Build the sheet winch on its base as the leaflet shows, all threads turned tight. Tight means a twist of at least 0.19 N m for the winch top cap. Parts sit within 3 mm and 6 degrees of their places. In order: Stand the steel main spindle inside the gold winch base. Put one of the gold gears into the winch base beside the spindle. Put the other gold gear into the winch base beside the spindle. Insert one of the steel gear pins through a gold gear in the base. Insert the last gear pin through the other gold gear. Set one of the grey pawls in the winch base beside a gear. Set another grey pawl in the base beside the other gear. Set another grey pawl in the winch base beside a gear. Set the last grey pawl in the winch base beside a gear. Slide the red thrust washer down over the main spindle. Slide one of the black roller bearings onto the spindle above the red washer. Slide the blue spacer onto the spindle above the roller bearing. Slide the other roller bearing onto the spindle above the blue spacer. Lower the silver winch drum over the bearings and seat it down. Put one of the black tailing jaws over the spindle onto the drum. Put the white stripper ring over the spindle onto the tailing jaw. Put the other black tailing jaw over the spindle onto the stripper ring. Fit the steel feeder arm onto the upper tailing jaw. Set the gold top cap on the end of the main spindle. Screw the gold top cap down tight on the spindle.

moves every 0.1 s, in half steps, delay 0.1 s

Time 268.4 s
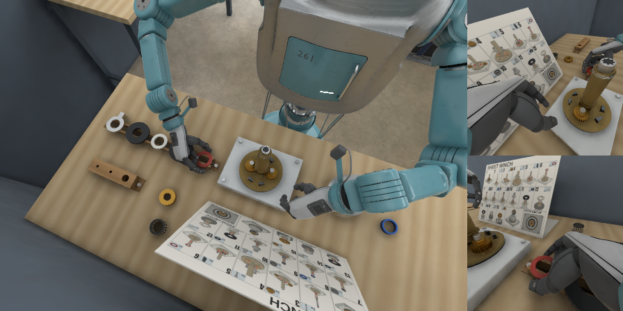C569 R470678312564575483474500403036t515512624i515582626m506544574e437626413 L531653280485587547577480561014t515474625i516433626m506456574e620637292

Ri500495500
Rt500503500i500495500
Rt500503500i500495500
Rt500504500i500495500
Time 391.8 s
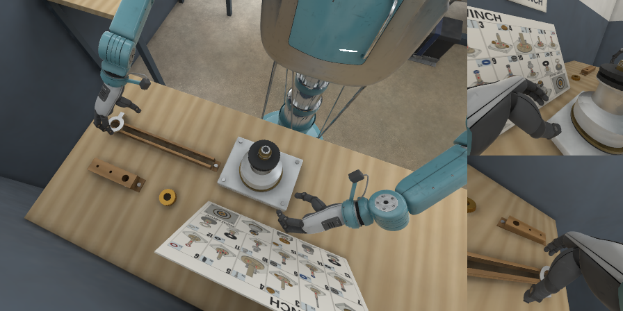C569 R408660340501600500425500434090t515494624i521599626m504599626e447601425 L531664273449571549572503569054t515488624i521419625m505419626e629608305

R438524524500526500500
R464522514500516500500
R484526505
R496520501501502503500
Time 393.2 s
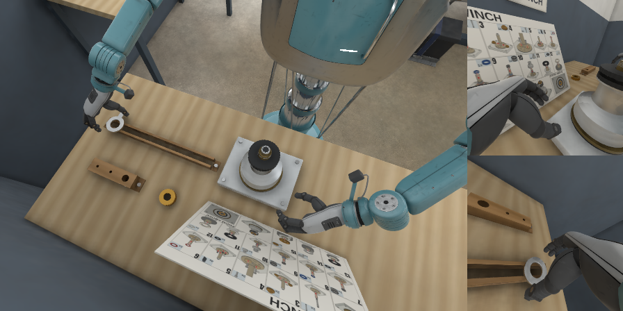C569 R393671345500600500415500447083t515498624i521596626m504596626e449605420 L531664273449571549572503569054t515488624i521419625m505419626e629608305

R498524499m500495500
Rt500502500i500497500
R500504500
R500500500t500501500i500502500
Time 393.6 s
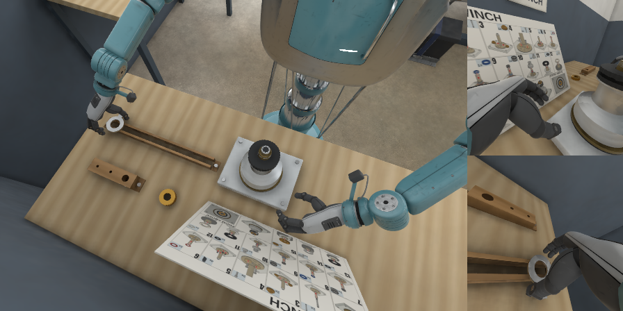C569 R392675345500600500417500444075t515503624i521593626m504592626e449607418 L531664273449571549572503569054t515488624i521419625m505419626e629608305

Rt500507500i500499500m500498499
Rt500501500i500501500m500500499
Rt500506500i500497500m500498500e484480503
Rt500497500m500501501e472462503
Rt500497500e470456501
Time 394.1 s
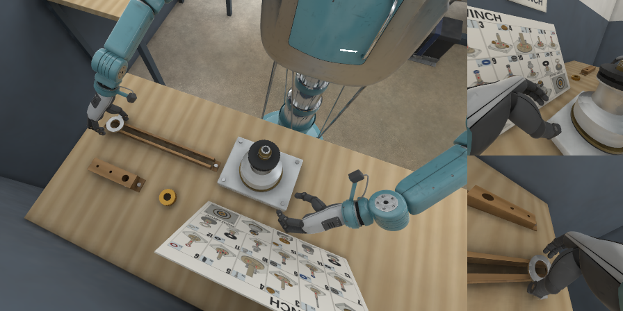C569 R392675345500600500417500444070t515506625i521593626m504590625e448605418 L531664273449571550572503569054t515488624i521419625m505419626e629608305

Rm500501500e474458496
R500500500e477460494
Re479464493
Re482466492
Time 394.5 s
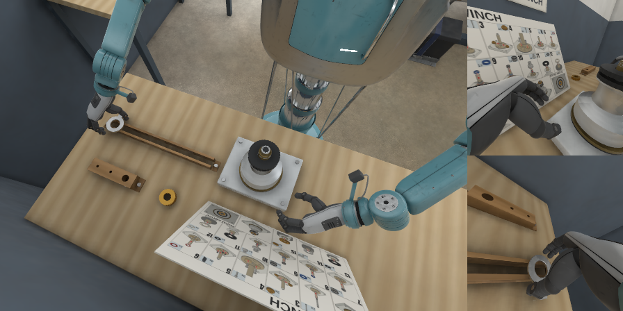C569 R392675345500600500417500444072t515504625i521591626m504590626e442596417 L532664273449571549572503569054t515488624i521419625m505419626e629608305

Re484468491
Re485470489
Re485472487
Re488474486
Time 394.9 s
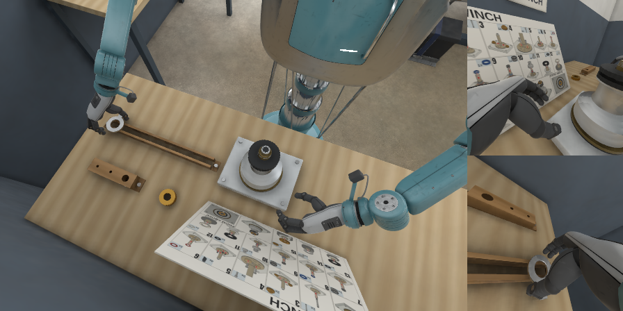C569 R392675345500600500417500444072t515504625i521591626m504590625e439590415 L531664273449571549572503569054t515488624i521419625m505419626e629608305

Re490474486
Re490476484
Re492476487
Re492478485
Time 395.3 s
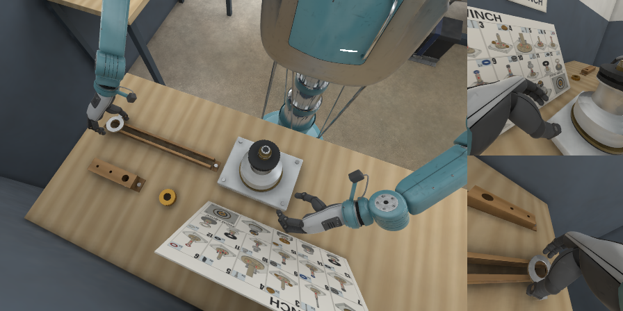C569 R392675345500600500417500444072t515504625i521591626m504590625e437584412 L531664273449571549572503569054t515488624i521419625m505419626e629608305

Re493478483
Re494478481
Re494476479
R500500500500500500500e495480482
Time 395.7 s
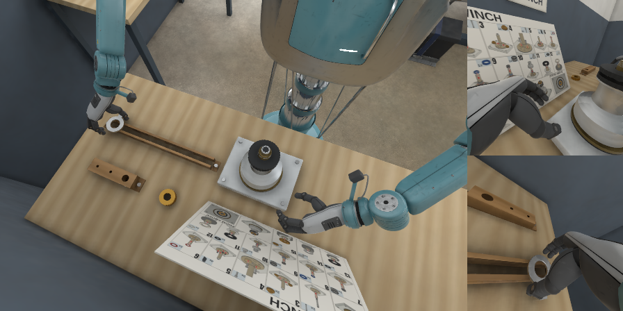C569 R392675345500600500417500444072t515504625i521591626m504590625e435580409 L531664273449571549572503569054t515488624i521419625m505419626e629608305

Re495480482
Re495480475
Re497480476
Re499482479
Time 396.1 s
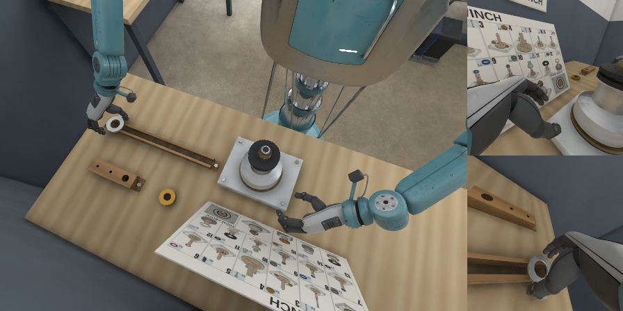C569 R392675345500600500417500444072t515504625i521591626m504590625e434575404 L531664273449571550572503569054t515488624i521419625m505419626e629608305

Re499482477
Re499484477
hold
hold
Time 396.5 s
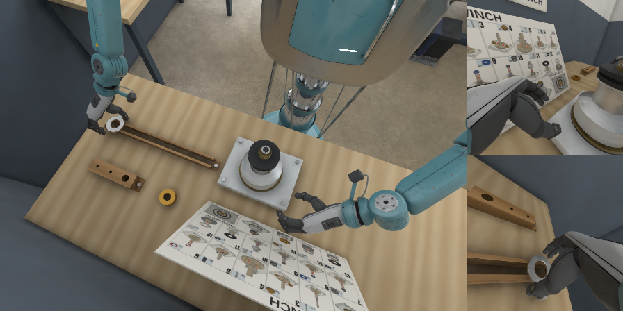C569 R392675345500600500417500444072t515504625i521591626m504590625e434572400 L531664273449571550572503569054t515488624i521419625m505419626e629608305

hold
Rt500503500i500499500m500496500
Rt500504500i500498500m500495500
Rt500504500m500495500
Rt500504500i500498500m500495500
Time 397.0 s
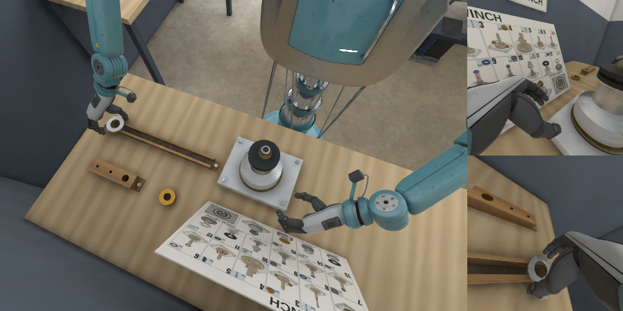C569 R392675345500600500417500444068t515505625i521590626m504587625e434571399 L531664273449571549572503569054t515488624i521419625m505419626e629608305

Rt500504500i500498500m500495500
Rt500504500i500498500m500495500
Rt500498500i500498500m500495500
Ri500497500m500495500
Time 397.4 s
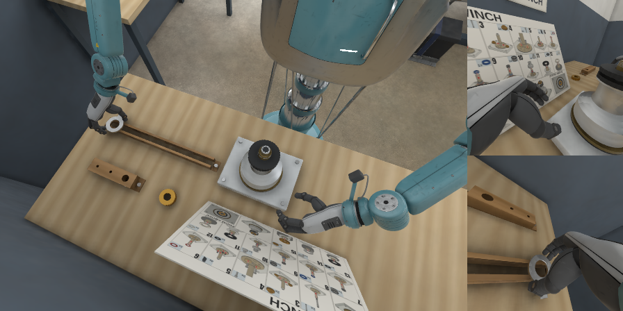C569 R392675345500600500417500444061t515509625i521588626m504582625e434571399 L531664273449571549572503569054t515488624i521419625m505419626e629608305

Rm500501500
Ri500498500m500502500
Ri500497500
hold
Ri500497500
Ri500496500
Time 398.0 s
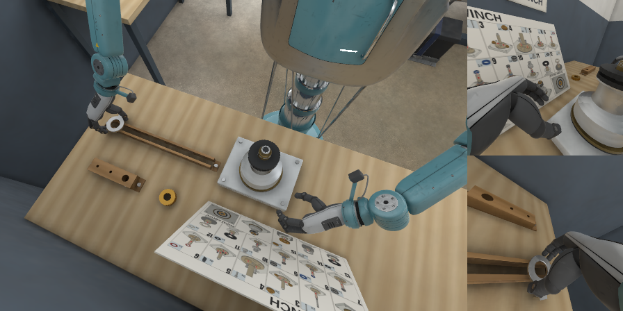C569 R392675345500600500417500444061t515507625i521583626m504581626e434571399 L531664273449571549572503569054t515488624i521419625m505419626e629608305

Ri500496500
Ri500495500
Ri500494500
Rt500502500i500498500m500499500
Rt500508500i500497499m500497499
Rt501514499i500494498m500496499
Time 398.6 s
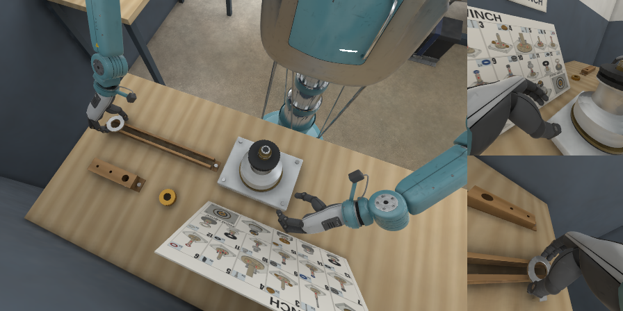C569 R392675345500600500417500444058t515506624i521577626m504581625e434571399 L531664273449571549572503569054t515488624i521419625m505419626e629608305

R500496500t501515499i500492498m500496499
R500480500t501514499i500490498m500495499
R505462497i500489498e495480530
R521450492i500489499e495478542
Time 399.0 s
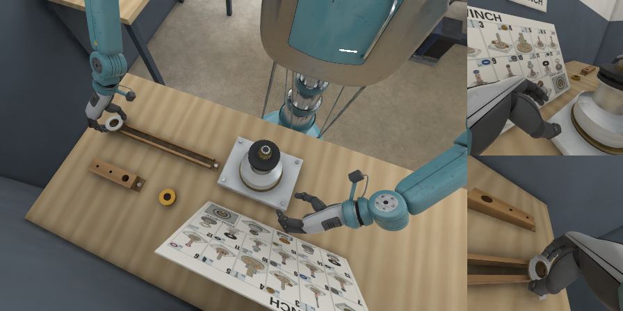C569 R392674345500600500417500444054t515510624i521578625m504579625e434570400 L531664273449571550572503569054t515488624i521419625m505419626e629608305

R540446488e495484547
R564450477500502500500e498492539
R584456468e500498527
R596458464e500494506
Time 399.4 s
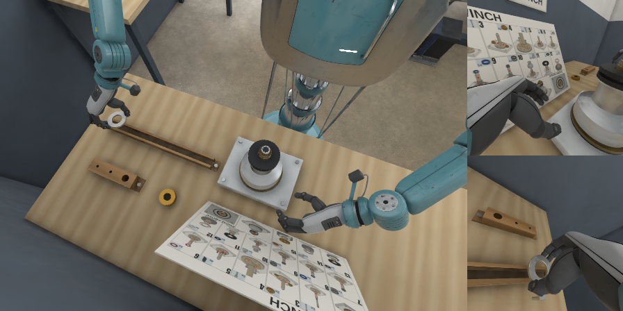C569 R403662341500600500416500445053t515509624i522577625m504578625e433567409 L531664273449571550572503569054t515488624i521419625m505419626e629608305

R600458463500502500500
R601458461
R601458461501502498500
R601458461501502498500
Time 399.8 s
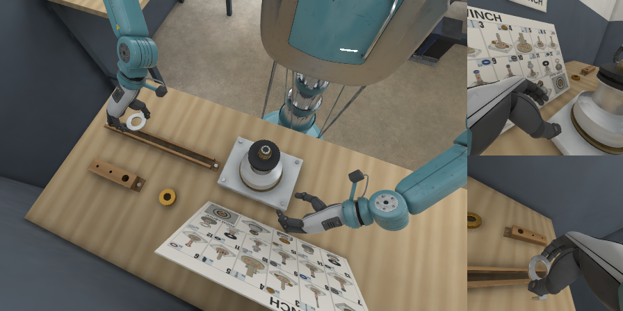C569 R423653333499600500416499446053t515509624i522577625m504578625e433566409 L532664273449571550572503569054t515488624i521419625m505419626e629608305

R603458462e503490446
R602458464500502500500e506490437
R600458463e510490430
R600458463501502498500e517492423
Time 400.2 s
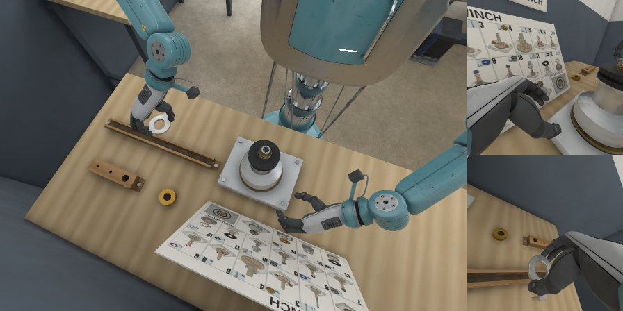C569 R445644326499600500415499448053t515509624i522577625m504578625e433565398 L531664273449571550572503569054t515488624i521419625m505419626e629608305

R600458463e523492417
R602458464500502500500e528492413
R603460462e536490409
R603462462501502498500e545484407
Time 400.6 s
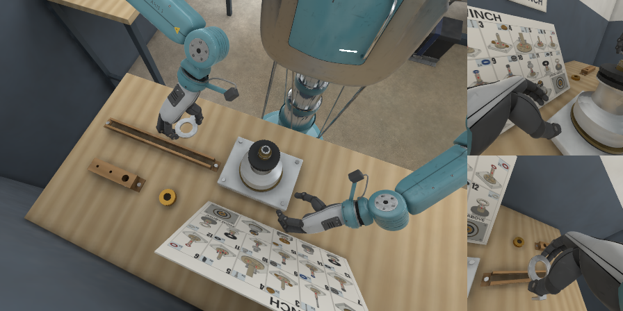C569 R466636318500600499414499449053t515509624i522577625m504578625e438563381 L531664273449571550572503569054t515488624i521419625m505419626e629608305

R603466462e556484407
R605472463500502500500e566492406
R607478461e573498410
R608486459
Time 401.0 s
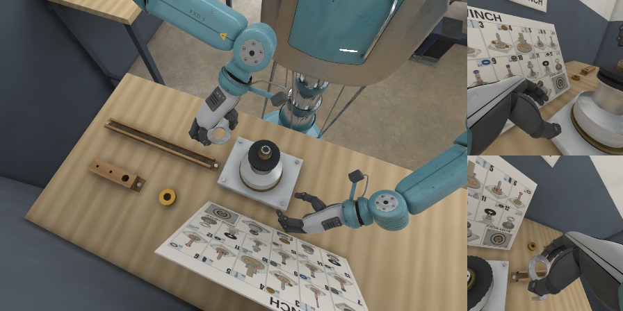C569 R486630311500600500414500450053t515509624i522577625m504578625e449560362 L531664273449571550572503569054t515488624i521419625m505419626e629608305

R603494462501502498500
R590500468
R571504475
R545514483e545506472
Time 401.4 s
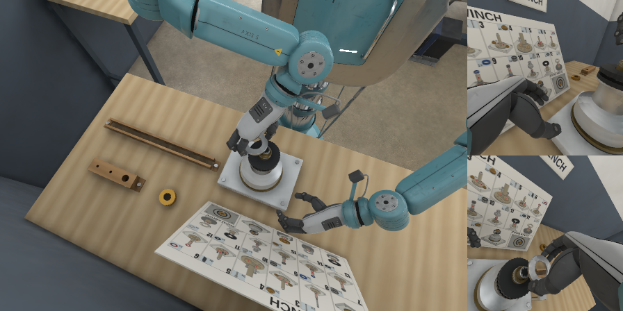C569 R509628303500600500413500451053t515509624i522577625m504578625e465563346 L532664273449571549572503569054t515488624i521419625m505419626e629608305

R525518489e526506485
R510518495
R502516501
R499510502
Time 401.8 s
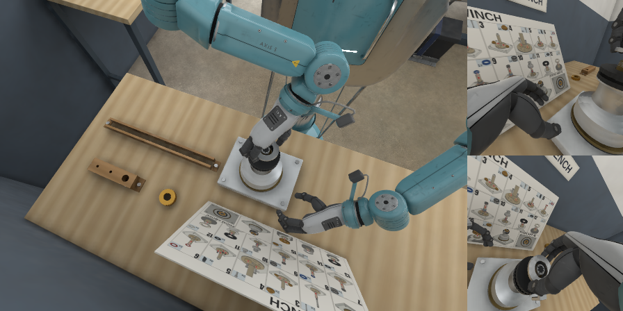C569 R514632301500600500413500451053t515509624i522577625m504578625e472565343 L531664273449571549572503569054t515488624i521419625m505419626e629608305

hold
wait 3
R500500500502500501500
R499504497503500503500
R497506497503500503500
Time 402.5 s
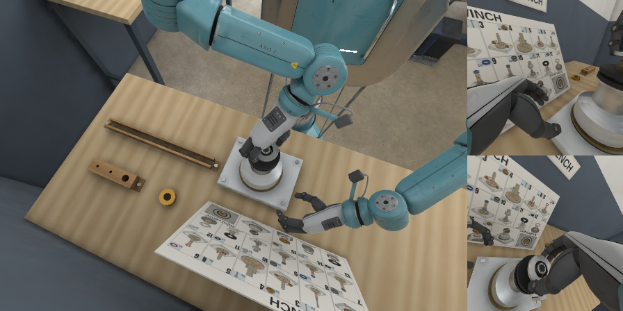C569 R514633301500600500413500451053t515509624i522577625m504578625e472565343 L531664273449571549572503569054t515488624i521419625m505419626e629608305

R499510497503500503500
R498510499
R500512500
R498512499
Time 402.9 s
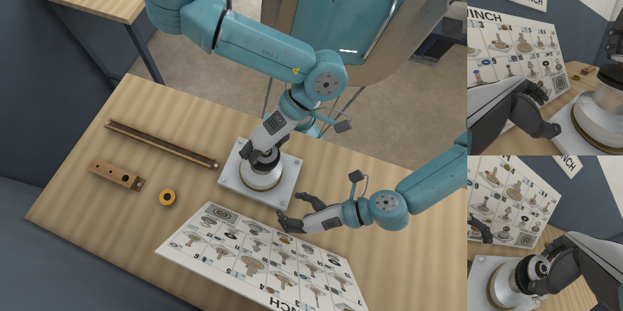C569 R513635301498600502413500451053t515509624i522577625m504578625e473566342 L531664273449571550572503569054t515488624i521419625m505419626e629608305

R498512499
R500508500
hold
R500500500
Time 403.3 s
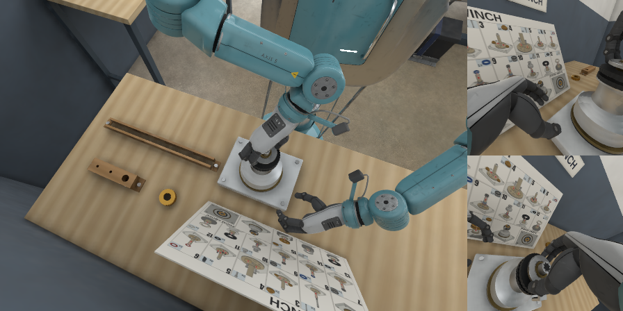C569 R513637301498600502413500451053t515509624i522577625m504578625e473568342 L532664273449571549572503569054t515488624i521419625m505419626e629608305

hold
Ri498491499m501497500
Rt500506500i499496500m500498500
Rt500499500i501500500m499500500
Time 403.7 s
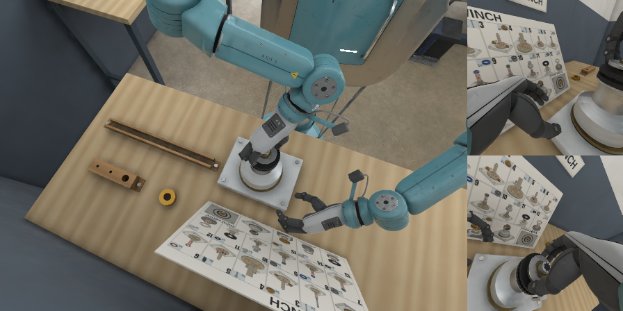C569 R513637301498600502413499451053t515509624i522577625m504578625e473568342 L531664273449571549572503569054t515488624i521419625m505419626e629608305

Ri501501500m500501500
Rt500498500i501502500m500502500
Rt500498500i500502500m500503500
Rt500496500i500506500m500507500
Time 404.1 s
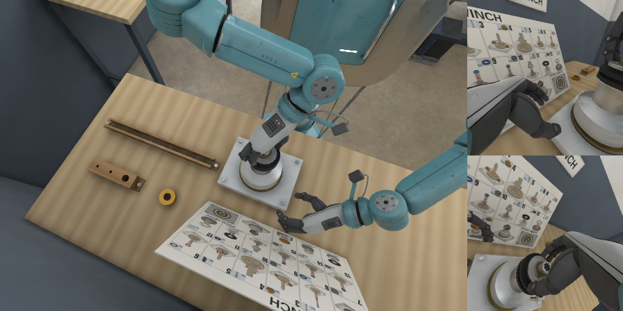C569 R513637301498600502413499451057t515507624i522578626m504579625e473568342 L531664273449571549572503569054t515488624i521419625m505419626e629608305

Rt500497500i499509500m500507500
Rt500501500m500506500
Rt500502500
hold
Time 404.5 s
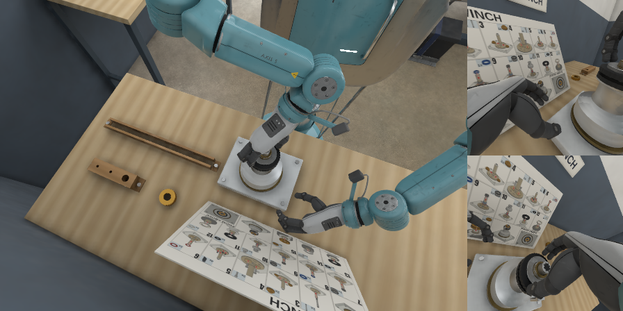C569 R513637301498600502413500451068t515504624i521587626m504586625e473568342 L531664273449571549572503569054t515488624i521419625m505419626e629608305

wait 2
R500490500
R499474502
R496456507
R489444515
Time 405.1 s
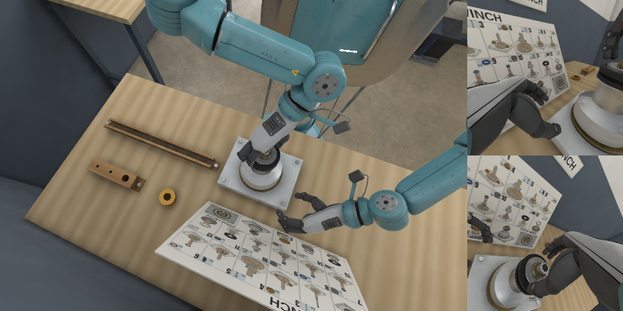C569 R513634301498600502413500451067t515506624i521588626m504587625e473567342 L531664273449571550572503569054t515488624i521419625m505419626e629608305

R482450517500498500500e477454512
R475468513500496500500e477448513
R463494503500490500500e470464520
R450520492500486500500
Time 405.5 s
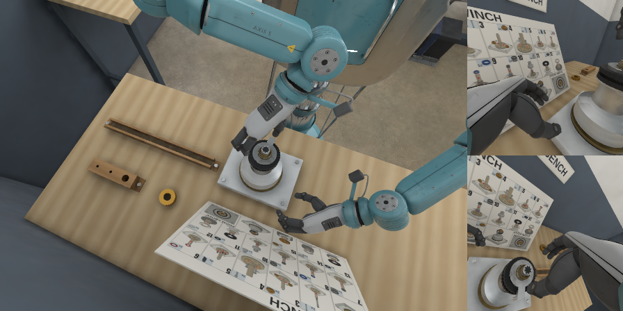C569 R510625304498600502414499449067t515506624i521588626m504587625e468558344 L531663273449571549572503569054t515488624i521419625m505419626e629608305

R434540483500480500500
R421554478500476500500
R416558475500474500500
R414560474498472499500
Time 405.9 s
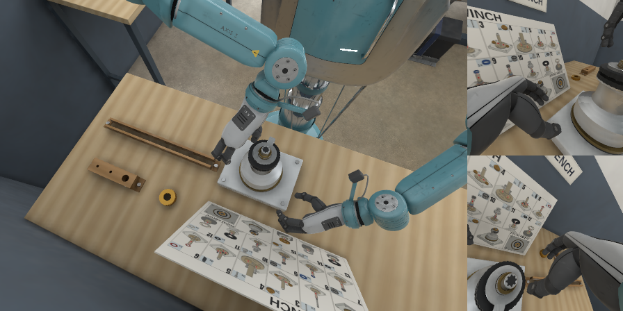C569 R497632301498600502421499438067t515506624i521588626m504587625e459559351 L531664273449571550572503569054t515488624i521419625m505419626e629608305

R412560473499472497500
R411562475499472497500
R411562475498474499500
R414562474498474499500
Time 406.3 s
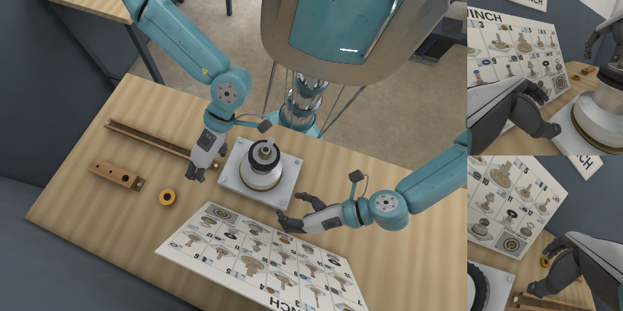C569 R478645295499600501436500424067t515506624i521588626m504587625e449564361 L531664273449571549572503569054t515488624i521419625m505419626e629608305

R412560473498472499500
R412560473498472499500
R414560474498474499500e501524503
R418558473499474497500e509526492
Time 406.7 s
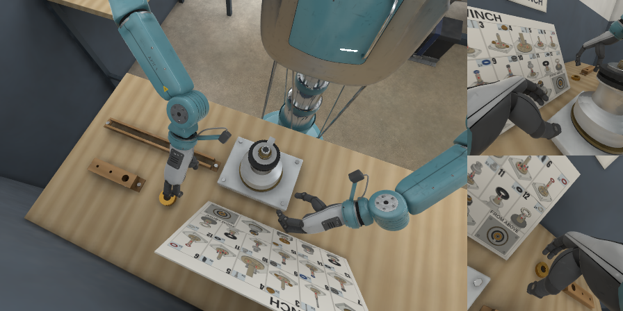C569 R460658290499600501452500412067t515506624i521588626m504587625e446570367 L531664273449571549572503569054t515488624i521419625m505419626e629608305

R430550477499478497500e511536491
R445540482498482499500e513538492
R466532489
R483528494497496501500
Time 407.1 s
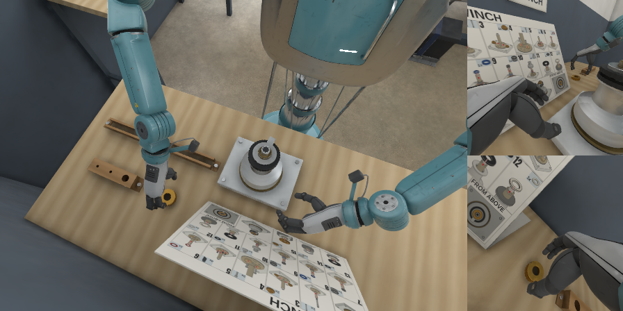C569 R445669285500600501467501406067t515506624i521588626m504587625e448576365 L531664273449571549572503569054t515488624i521419625m505419626e629608305

R497520497
R499508497500498500500
hold
hold
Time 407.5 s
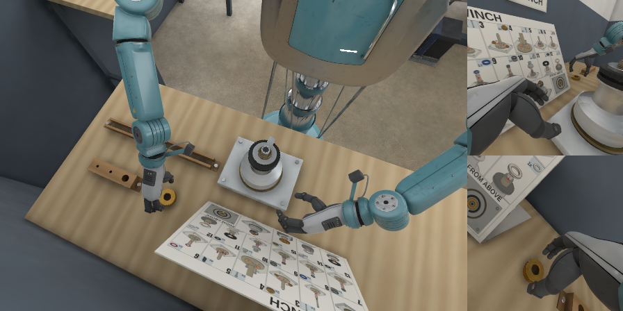C569 R443673284500600500469500405067t515506624i521588626m504587625e450579364 L531664273449571549572503569054t515488624i521419625m505419626e629608305

hold
R500514494t500501500i500501500
R497530489t500505500i500499500m500498500
R497536491t500501500m500499500e525538489
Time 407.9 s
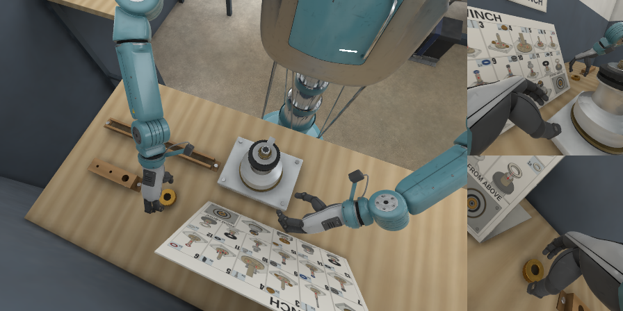C569 R443673284500600500470500405067t515506624i521588626m504587625e451580363 L531664273449571549572503569054t515488624i521419625m505419626e629608305

R497532495t500504500m500499500
R498520499t500499500
hold
hold
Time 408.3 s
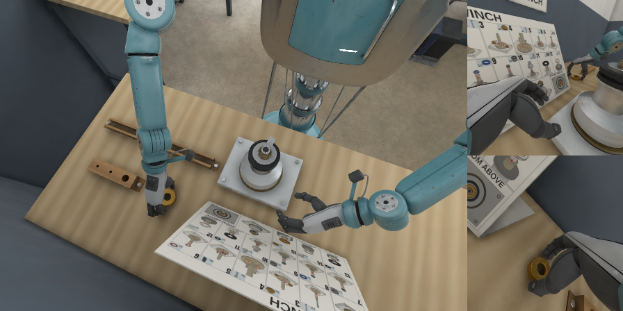C569 R442680283500600500470500405063t515509624i521587626m504586625e456586361 L531664273449571549572503569054t515488624i521419625m505419626e629608305

hold
Rt500505500i500497500m500495500
hold
Ri500496500m500495500
Rt500504500i500496500m500495500
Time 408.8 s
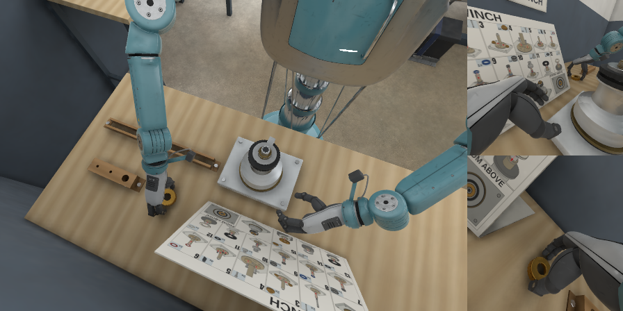C569 R442680282500600500470500405058t515511624i521585626m504583625e456586361 L531664273449571549572503569054t515488624i521419625m505419626e629608305

Rt500499500i500496500m500495500
Ri500496500m500495500
Ri500495500m500495500
Ri500495500m500495500
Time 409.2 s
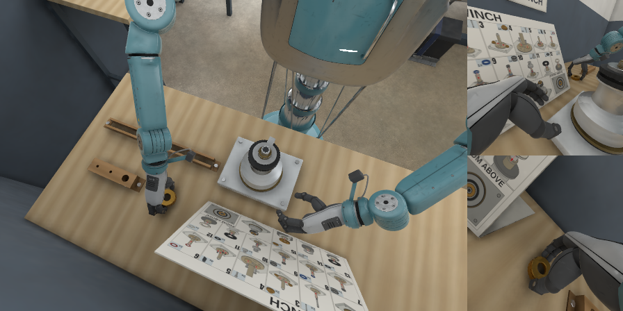C569 R442680282500600500470500405052t515512624i521580626m504577625e456586361 L531664273449571549572503569054t515488624i521419625m505419626e629608305

Ri500495500m500495500
Ri500494500m500501500
Ri500494500
Rt500501500i500498500m500499500
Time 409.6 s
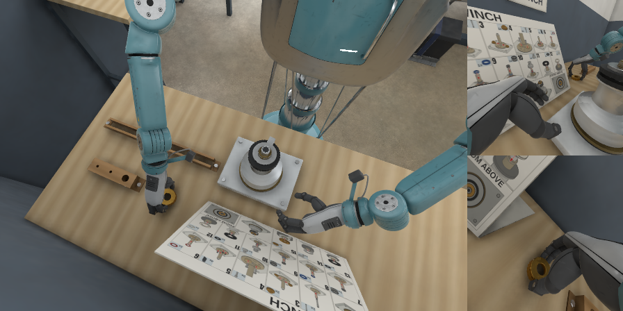C569 R442680282500600500470500405049t515510624i521574626m504573625e456586361 L531664273449571549572503569054t515488624i521419625m505419626e629608305

Rt500512499i500494498m500495499
Rt501522497i500488497m500492498
Rt502529495i500483495m500491497
Rt502527495
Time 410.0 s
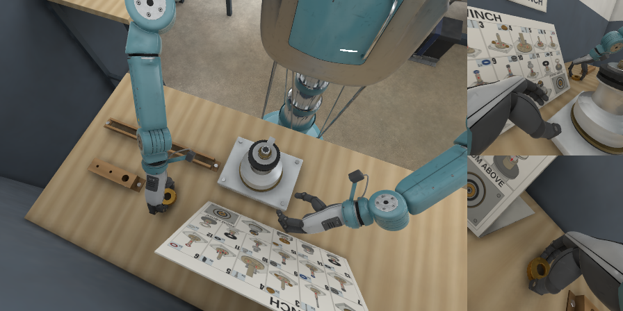C569 R442680282500600500470500405045t515512624i521572625m504572625e456586361 L531664273449571549572503569054t515488624i521419625m505419626e629608305

R502490501t502528494i499481495m501489497
R506474502500498500500t502528495
R518452504500488500500
R539432509500474500500
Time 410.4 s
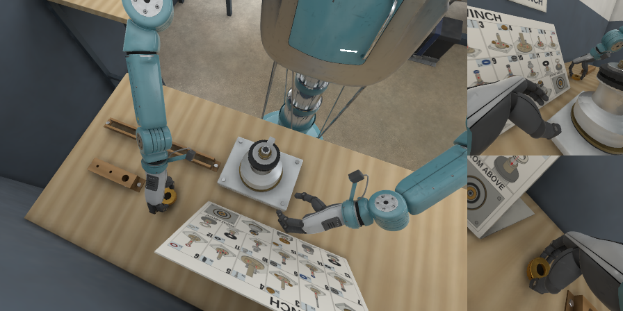C569 R443678283500600500470500405043t515513624i522571625m504571625e454584362 L531664273449571550572503569054t515488624i521419625m505419626e629608305

R562418516500462500500
R579410522500452500500
R587404524500444500500e470428528
R591402525501442498500e474444529
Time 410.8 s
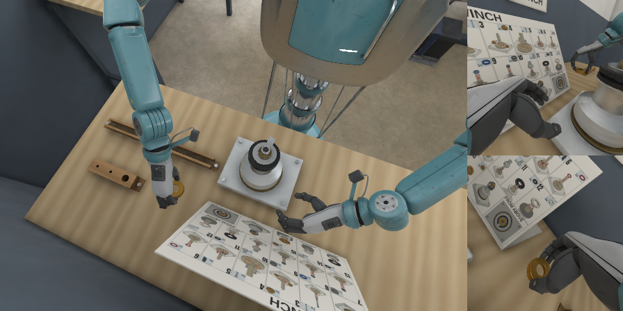C569 R454662285499600500495500400043t515513624i522571625m504571625e446571368 L531664273449571550572503569054t515488624i521419625m505419626e629608305

R593402524501444498500
R595406525503444499500
R599408524503448499500
R609422527501456498500
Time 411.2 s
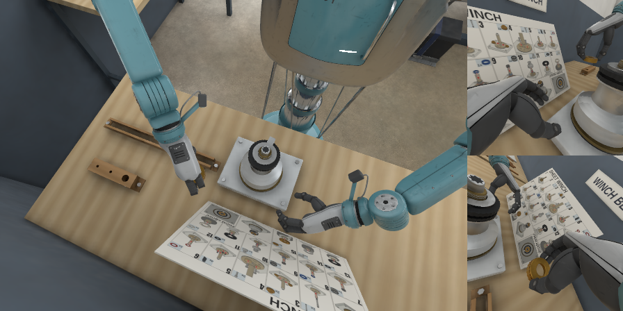C569 R473642290499600499534500406043t515513624i522571625m504571625e441560373 L531664273449571550572503569054t515488624i521419625m505419626e629608304

R615436529501466498500e512464483
R620450531500476500500
R613466528500484500500
R599480526t503529494i499483496m500491498
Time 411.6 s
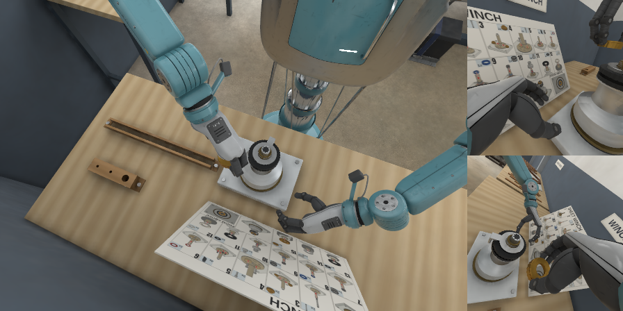C569 R496628296499600499557500418043t515513624i522571625m504571625e443552370 L531663273449571550572503569054t515488624i521419625m505419626e629608305

R576490518
R553500513
R529508507
R511514504
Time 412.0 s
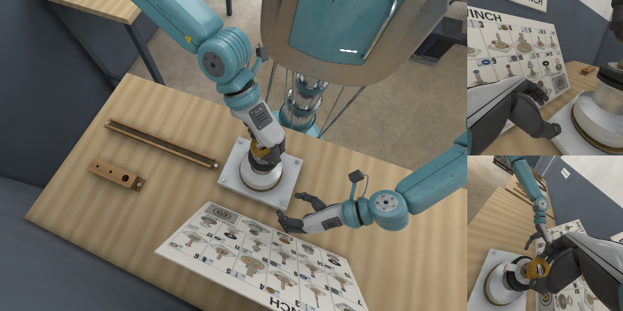C569 R513625301500600499560500420043t516513624i522571626m504571625e447551364 L531664273449571550572503569054t515488624i521419625m505419626e629608305

R503514503
hold
hold
hold
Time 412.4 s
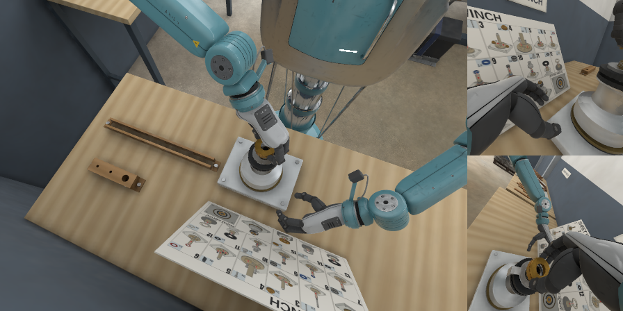C569 R515628301500600500560500420043t516513624i522571626m504571625e448553364 L531664273449571550572503569054t515488624i521419625m505419626e629608305

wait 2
R501508496503500503500
R502514494504500506500
R501516496
R501514498501500503500
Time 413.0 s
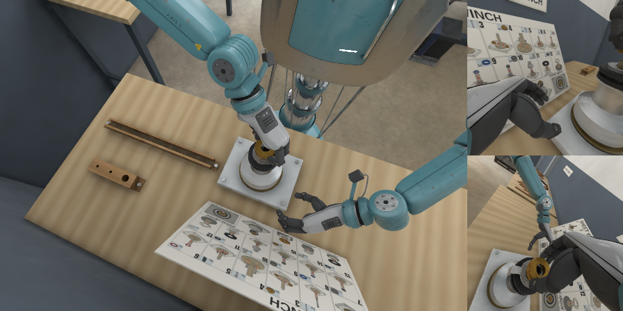C569 R515629301498600501560502420043t516513624i522571626m504571625e449553362 L531664273449571549572503569054t515488624i521419625m505419626e629608305

R500512500e504500495
R500510500
hold
hold
